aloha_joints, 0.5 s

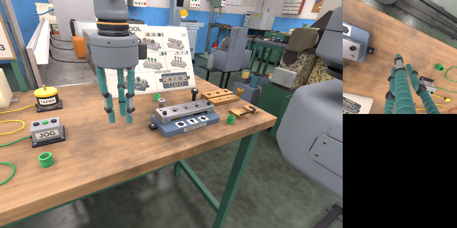R joints -77 55 46 96 -12 43 125, 468 299 83, 0 -1 -100, -91 41 0, 35. Torso joints 844. Camera 49 396 335, 74 -45 -50, -48 -87 7
[-1.341, 0.965, 0.811, 1.683, -0.202, 0.759, 2.173, 0.27, 0.844]

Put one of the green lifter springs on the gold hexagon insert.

[-1.261, 0.583, 0.987, 1.355, -0.241, 0.931, 1.859, 0.27, 0.844]
